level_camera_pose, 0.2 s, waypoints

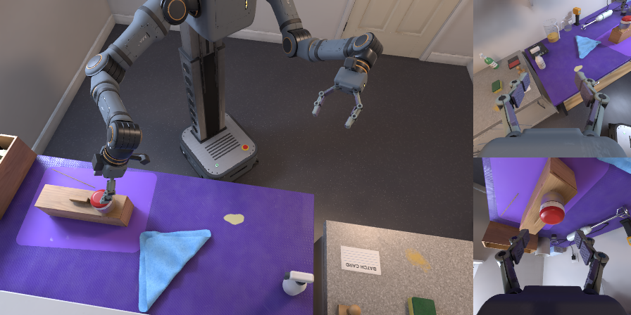R -366 798 366, -50 84 -21, 40 1 -92, 84. L 289 654 519, -45 42 -79, -80 21 57, 84. Camera 1011, 3 86 51, 100 -3 0
R408700341450584479540501408084 L572663380455542421420521557084

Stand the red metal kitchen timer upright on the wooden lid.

R409693342450584479540501408084
